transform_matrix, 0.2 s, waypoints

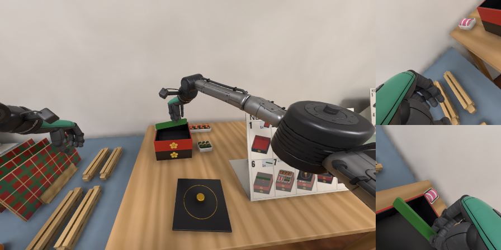R 711 59 167, 5 3 -100, 83 56 6, 0, tips 15 40 124, 20 55 126, 4 53 125, -13 49 122, -28 50 110. L 525 397 154, 2 2 -100, -100 0 -2, 25, tips 15 -27 124, 21 -67 125, 5 -66 125, -12 -66 122, -28 -68 109. Base. Head 0 18. Camera 183 0 439, 87 0 -49, 0 -100 0
right matrix: -0.562 0.825 0.054 0.711 0.827 0.561 0.028 0.059 -0.007 0.061 -0.998 0.167; gripper: 0.000; thumb: 0.015 0.040 0.124; index: 0.020 0.055 0.126; middle: 0.004 0.053 0.125; ring: -0.013 0.049 0.122; little: -0.028 0.050 0.110
left matrix: -0.003 -1.000 0.024 0.525 -1.000 0.004 0.016 0.397 -0.016 -0.024 -1.000 0.154; gripper: 0.025; thumb: 0.015 -0.027 0.124; index: 0.021 -0.067 0.125; middle: 0.005 -0.066 0.125; ring: -0.012 -0.066 0.122; little: -0.028 -0.068 0.109
base: 0.000 0.000 0.000
head: -0.001 0.317

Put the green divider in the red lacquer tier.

right matrix: -0.559 0.827 0.058 0.712 0.829 0.558 0.032 0.057 -0.006 0.066 -0.998 0.153; thumb: 0.015 0.056 0.118; index: 0.020 0.043 0.121; middle: 0.004 0.052 0.125; ring: -0.012 0.046 0.120; little: -0.027 0.051 0.110
left thumb: 0.015 -0.026 0.124; index: 0.021 -0.067 0.126; ring: -0.012 -0.066 0.121
head: 0.001 0.317
